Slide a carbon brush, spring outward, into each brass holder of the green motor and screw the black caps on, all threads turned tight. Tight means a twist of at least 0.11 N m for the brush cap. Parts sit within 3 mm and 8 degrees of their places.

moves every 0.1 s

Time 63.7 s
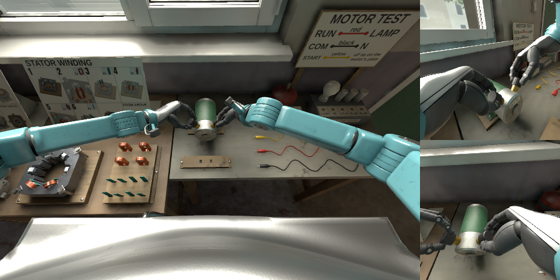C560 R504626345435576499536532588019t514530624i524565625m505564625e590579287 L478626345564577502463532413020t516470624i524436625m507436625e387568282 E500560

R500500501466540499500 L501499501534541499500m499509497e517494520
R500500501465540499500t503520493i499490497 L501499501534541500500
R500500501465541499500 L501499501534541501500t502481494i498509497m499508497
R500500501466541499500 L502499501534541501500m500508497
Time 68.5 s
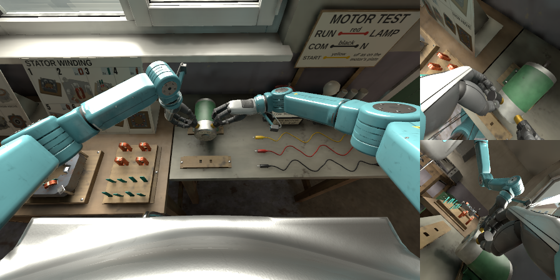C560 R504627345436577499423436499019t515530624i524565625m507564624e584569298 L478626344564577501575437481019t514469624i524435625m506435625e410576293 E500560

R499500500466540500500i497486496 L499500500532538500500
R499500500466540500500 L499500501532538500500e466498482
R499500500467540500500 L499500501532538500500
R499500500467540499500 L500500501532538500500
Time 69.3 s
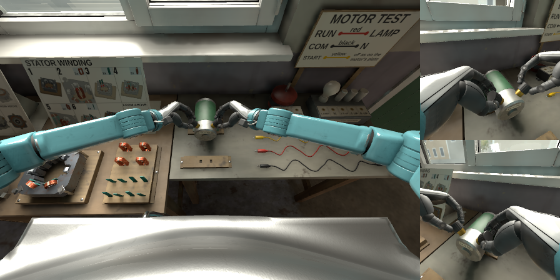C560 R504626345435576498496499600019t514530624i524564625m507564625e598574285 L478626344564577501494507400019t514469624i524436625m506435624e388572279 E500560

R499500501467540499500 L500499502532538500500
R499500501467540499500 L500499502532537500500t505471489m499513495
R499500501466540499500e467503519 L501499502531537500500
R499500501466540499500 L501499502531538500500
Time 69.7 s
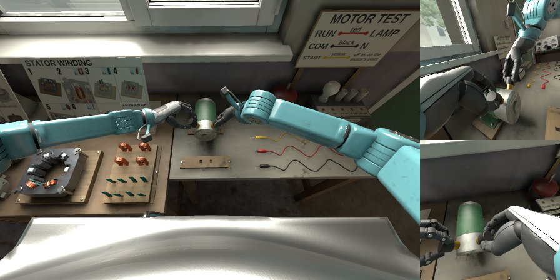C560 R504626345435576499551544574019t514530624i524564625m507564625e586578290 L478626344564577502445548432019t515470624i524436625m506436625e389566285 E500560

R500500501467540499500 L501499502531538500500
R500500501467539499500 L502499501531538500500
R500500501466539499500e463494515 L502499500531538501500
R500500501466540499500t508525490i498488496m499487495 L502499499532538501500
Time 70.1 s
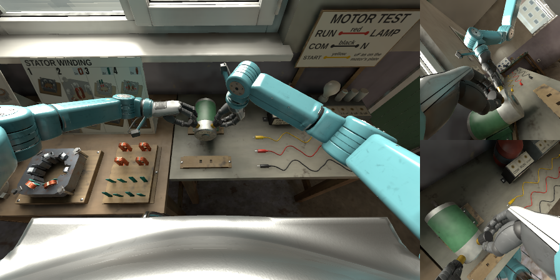C560 R504626345435576499576564507018t509531623i524563625m507565625e571577297 L478626345564577502423564498019t520469624i524434625m505437625e402566295 E500560

R500500500468538499500t512528489i498487495m498486494 L502499499530537500500t498472488m501510495
R500499499479525500500t514528489i498488496 L502499497519525500500t496472488i498518494m501509496
R500499498492510500500t512523492i498491497m499488495 L501499496t497478492i498515496m501506497
R499499498498503500500t505509498i499497499m501495498 L500499495503504500500t496492498i499506499m500501500
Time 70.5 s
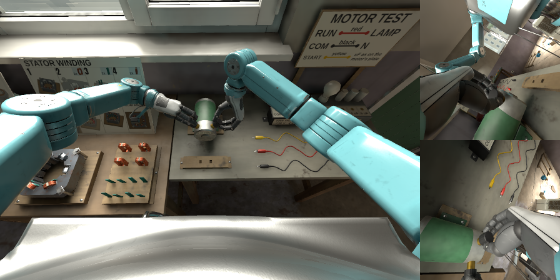C560 R504626345435576499570558459017t507531623i525562624m506565625e561575299 L478626345564577502430558541017t524468624i524433626m505440624e416567300 E500560

R499499498498503500500t500499500i499501500m501500500 L500499495503504500500t498501500i499500500m500498500
Rt500498500i499502500m500501500 Lt497502500i500499500m500497500
Rt501498500i499502500m500501500 Lt498502500i500498500m500498500
Rt501498500i500501500m500502500 L501500499t499501500i500497500m500498500
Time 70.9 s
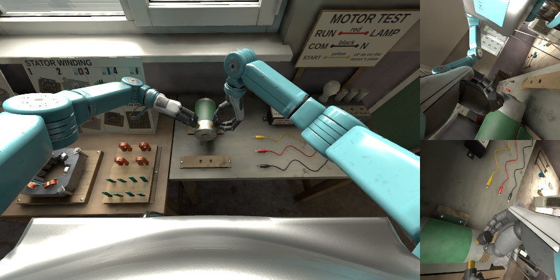C560 R504626345436576499569557456022t507529623i524566625m507567625e560575300 L478626345564577502431557546023t522472624i524432626m504437624e416567301 E500560

Rt500496500i500503500m500504500 Lt499504500i500495500m500496500
Lt496505500i500498500m501494500
R501500500m500501500 L500499500t495503500i500501499m502495500
R506494500t504492501i500507500m500506500e509495503 L496493500t496507500i500497500m501492501
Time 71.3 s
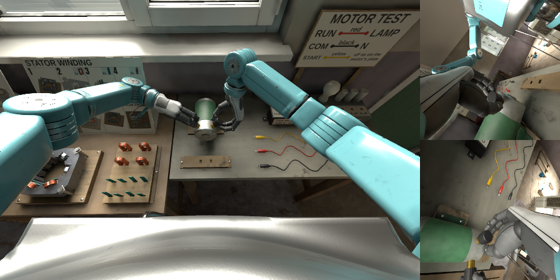C560 R504626345435576499569558456029t507526623i524569625m507570625e561575300 L478626345564577501431557546031t519476624i524429626m505431625e416567301 E500560

R512487499t506488501i500512500m500510500e517491504 L490487499t497511500i500491500m501489501
R516482497504496500500t506489501i499510500e524493501 L485482496496496500500
R517480494507491500500t504494500e527496497 L483480493492491500500
R517480491510488500500t503498500 L483480491490488500500t499502500
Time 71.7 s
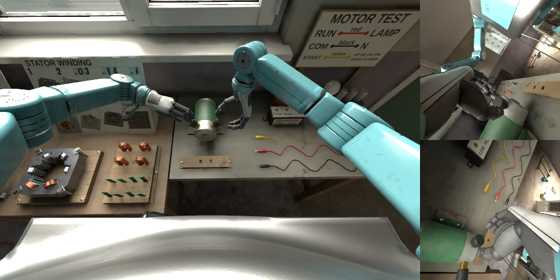C560 R510619344436576499571560464051t513514624i524580625m507580625e570573300 L472619343564577501429559538051t516486624i524420626m506420625e404561298 E500560

R516481489511486500500 L484480489489487500500
R515483487511486500500 L485482486488486499500
R513484485511486500500 L486483485489487499500
R510487486507491500500 L489487486493491499500
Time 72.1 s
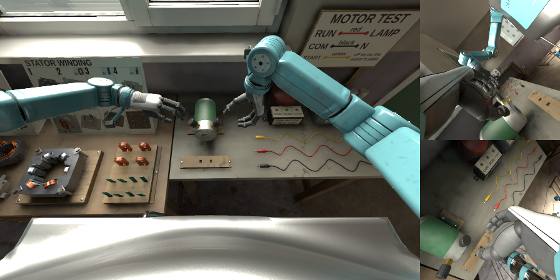C560 R516611338436577499576564489052t515514624i523580625m507580625e582572296 L466611337564577501424563513052t515487624i524420626m506420625e388556289 E500560

R508491489 L493491489497497500500
R505496495 L497495494
R502499499 L499498498
hold
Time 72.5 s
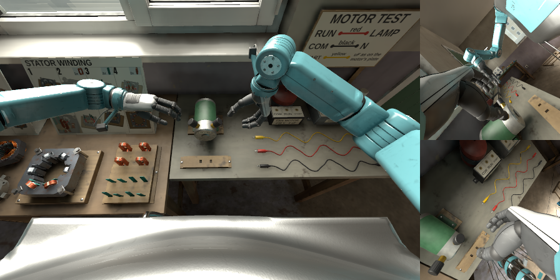C560 R519609335436577499576564493052t515514624i523580625m507580625e585572295 L464609334564577501423564509052t515487624i524420626m506420625e384554286 E500560

hold
hold
hold
hold
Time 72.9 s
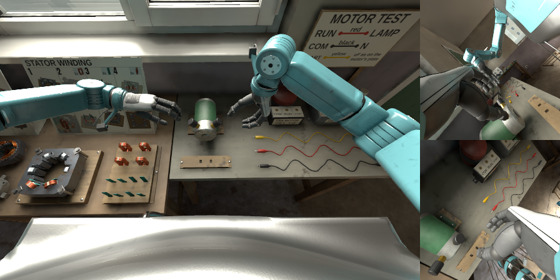C560 R519609335436577499576564492052t515514624i523580625m507580625e585572295 L464609334564577501423564509052t515487624i524420626m506420625e384554286 E500560

hold
hold
hold
hold
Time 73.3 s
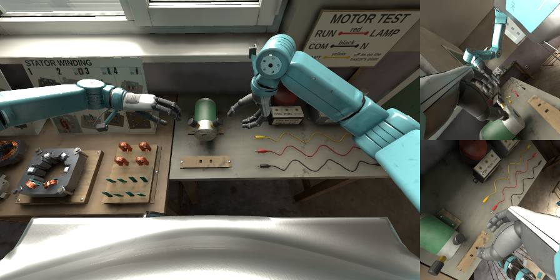C560 R519609335436577499576564492052t515514624i523580625m507580625e585572295 L464609334564577501423564509052t515487624i524420626m506420625e384554286 E500560

done
